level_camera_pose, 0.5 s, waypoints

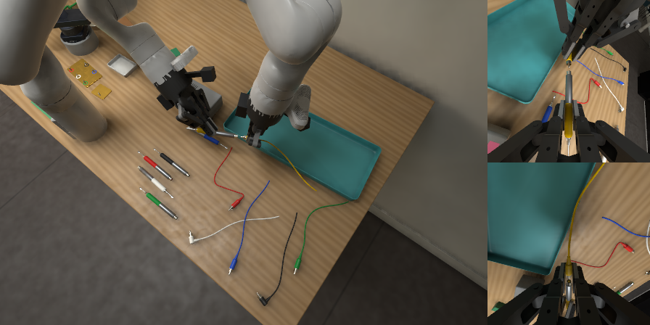R 10 550 313, -20 98 4, -19 0 -98, 10. L -97 557 342, 53 71 -46, -17 -44 -88, 11. Camera 654, -2 92 40, 100 2 0
R503637328480598504481500402010 L476639335553571454483456412011

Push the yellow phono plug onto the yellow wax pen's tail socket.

R501638328480598504481500402000 L476639335553571454483456412000
